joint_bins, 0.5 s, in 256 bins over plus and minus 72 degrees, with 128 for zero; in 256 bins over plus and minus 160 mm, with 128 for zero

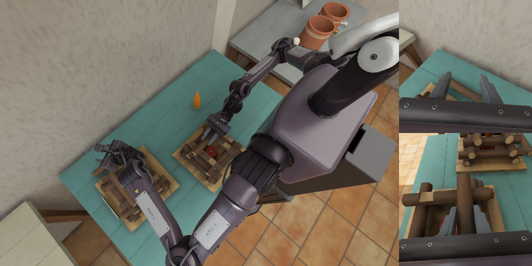R joints 55 36 -94 121 -30 -18 -123, 288 121 132, -1 77 -64, 100 1 0, 29. L joints -15 64 8 109 -28 -46 -91, 553 485 200, 72 34 -60, 43 -90 0, 52. Torso joints 790. Base. Camera 135 407 964, 23 -32 -92, -74 -67 5

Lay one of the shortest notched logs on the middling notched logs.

127 128 127 127 130 128 126 120 128 128 128 128 128 128 128 121 128 128 128 128
